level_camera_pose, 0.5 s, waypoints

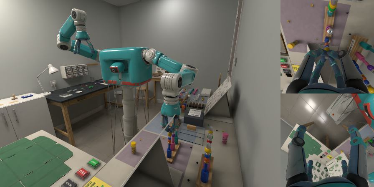R -365 -21 916, 0 100 0, 85 0 -53, 126, tips 0 -73 123, 72 0 123, 0 72 123, -72 0 123. L 119 329 516, -1 100 0, 93 1 36, 7, tips 0 10 123, 11 0 123, 0 -10 123, -10 0 123. Base. Camera 496, -1 29 96, 100 5 0
R409495479500600500585500447126t500500500i500500500m500500500r500500500 L530582379499600500593501536007t500500500i500500500m500500500r500500500 B500500500

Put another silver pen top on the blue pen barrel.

L530584379499600500593501536000t500493496i489501495m502511494r509501496
